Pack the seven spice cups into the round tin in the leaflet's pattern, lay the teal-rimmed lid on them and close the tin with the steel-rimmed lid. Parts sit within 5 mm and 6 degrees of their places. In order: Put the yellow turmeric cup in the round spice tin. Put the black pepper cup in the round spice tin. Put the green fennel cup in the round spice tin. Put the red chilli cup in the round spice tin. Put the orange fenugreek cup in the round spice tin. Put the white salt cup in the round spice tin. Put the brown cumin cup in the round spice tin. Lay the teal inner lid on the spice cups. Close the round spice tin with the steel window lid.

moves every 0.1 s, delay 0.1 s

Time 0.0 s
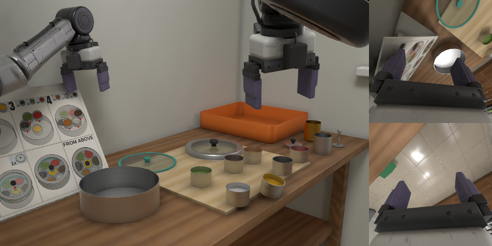C515 R543534414507599515594489534094e530490326 L435546511512599506595491469094e391533444

hold
R500498500 L500498500
R500492500e500492500 L500492500e500492500
R500483500e500483500 L500483500e500483500
R501476500e500477500 L501476501e500477501
R501472500e501476500 L500473500e501477502
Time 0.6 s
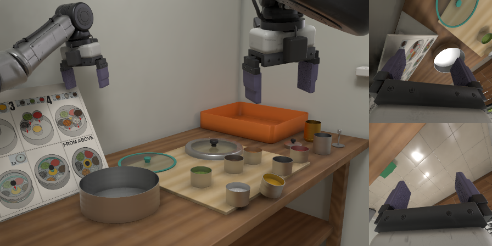C515 R542530414507599515594489534094e530487326 L435542511512599506595491469094e391530444

R500475500e501477500 L500475500e501478501
R500478500e500478500 L500477500e500479500
R499480500e500479500 L500479500e500479500
R500480500e500480500 L500480500e500479500
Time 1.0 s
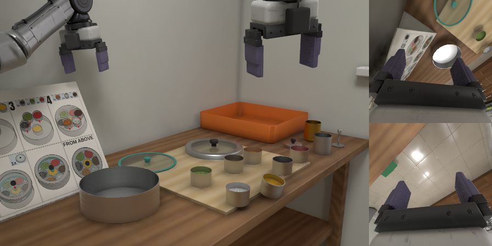C515 R543519414507599515594489534094e530477326 L435532511512599506595491469094e391520445

R500480500e500480500 L500480500e500479500
R500482500e499480500 L500482500e499479499
R500487500e499482500 L500487500e498481498
Le499490498
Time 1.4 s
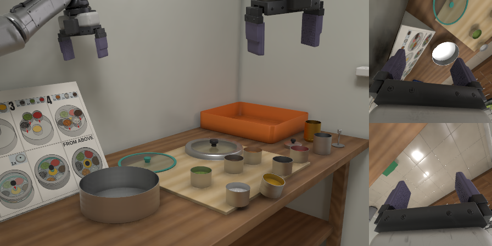C515 R543511414507599515594489534094e530468326 L435523511512599506595491469094e391511445

hold
hold
L500498500
R500498500
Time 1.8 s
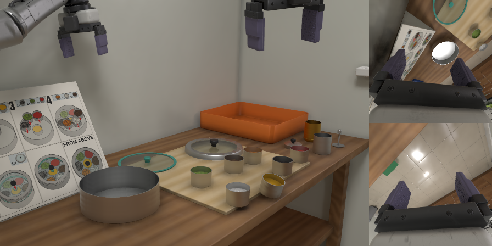C515 R542510414507599515594489534094e530466326 L435522511512599506595491469094e390509444

R500499500500500500460 L499501499501500500500
R500499500500500500460 L497507496505501501500e486506496
R500500500500500500460 L495514490510502502500e469511492
L491523482517504503500e449516488
